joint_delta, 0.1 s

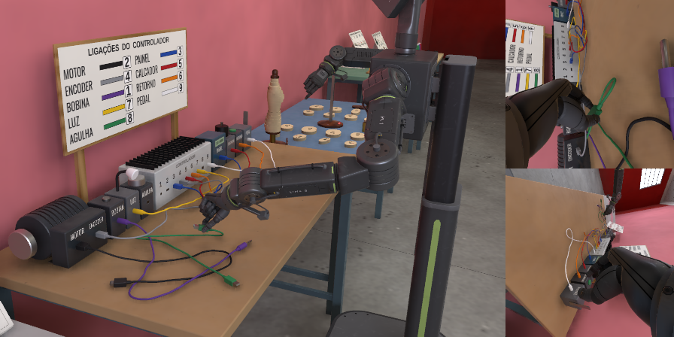R joints 118 95 -117 109 126 -57 -104, 450 -368 224, 58 5 -81, -9 100 0, 14, tips 12 21 104, 13 58 105, 6 36 62, -8 34 55, -18 33 50. L joints -32 64 25 87 107 -37 -103, 437 563 55, 52 36 -78, -59 80 -2, 2, tips 14 -29 104, 15 -50 105, 5 -38 53, -8 -36 46, -19 -35 42. Torso joints 762. Base. Camera -143 1684 652, 35 -88 -33, -92 -38 2

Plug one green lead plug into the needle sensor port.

R500500500500500500500501t500500500i500499500m500500500r500500500l501500499 L583477462462555402345498t504476490i503523489m500500501r500501501l500500500 B500500500
